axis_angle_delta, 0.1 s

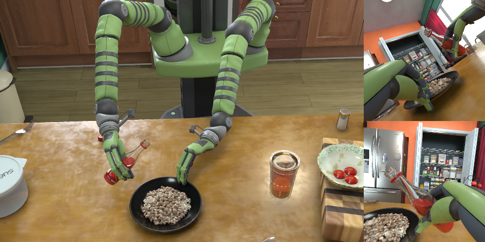R 896 -414 87, 62 34 -71, 79 -33 52, 21, tips 15 24 148, 23 63 141, 7 57 143. L 893 -239 27, 57 -44 -69, -55 43 -72, 8, tips 15 -26 147, 23 -49 144, 6 -50 144. Camera 1958 -346 1139, -77 8 -63, 13 99 -3

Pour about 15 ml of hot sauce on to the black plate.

right position: 5.2 -1.0 -0.5; rotation: -0.98 -0.21 -0.02 11.6; gripper: 0.6; thumb: 0.3 3.0 -0.4; index: -0.2 -1.7 -0.5; middle: -0.1 -1.3 -0.6
left position: 0.0 0.0 -0.1; rotation: 0.71 0.68 -0.18 0.1; gripper: 0.0; thumb: 0.0 -0.3 0.0; index: -0.1 0.2 -0.1; middle: 0.0 0.2 -0.1
